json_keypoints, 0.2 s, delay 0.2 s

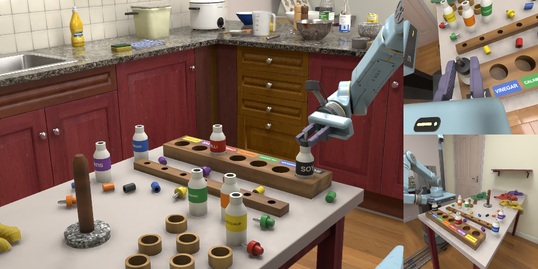R 469 -264 123, 17 93 -32, 98 -18 -2, 24. Camera -103 737 506, 63 -71 -31, -76 -65 -3
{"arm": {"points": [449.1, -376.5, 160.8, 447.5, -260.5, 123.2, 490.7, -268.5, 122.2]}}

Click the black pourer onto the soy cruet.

{"arm": {"points": [449.1, -376.5, 160.7, 441.1, -259.2, 123.2, 497.2, -269.7, 121.9]}}
